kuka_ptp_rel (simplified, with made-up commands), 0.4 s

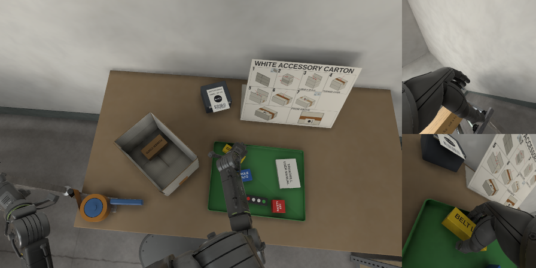R joints -12 12 16 78 -19 -46 61, 337 -455 22, 0 0 -100, 48 -88 0, 52, tips 13 8 104, 18 72 106, 3 71 105, -11 73 103, -22 71 93. L joints -7 13 -13 124 -38 -60 47, 498 252 325, 52 24 -82, -74 -35 -57, 70, tips 12 2 105, 17 -80 105, 3 -81 105, -11 -81 102, -23 -81 89. Torso joints 925. Base. Camera 163 -210 1066, 29 -14 -95, -45 -89 0

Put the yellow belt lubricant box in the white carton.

R: GRIP(27.9)
R: SET_thumb({thumb_x -0.1, thumb_y 12.3, thumb_z 0.0})
R: SET_index({index_x -0.2, index_y -11.2, index_z 0.0})
R: SET_middle({middle_x 0.0, middle_y -12.8, middle_z 0.0})
R: SET_ring({ring_x 0.0, ring_y -12.6, ring_z 0.0})
R: SET_little({little_x -0.3, little_y -9.6, little_z 0.0})
L: GRIP(69.5)
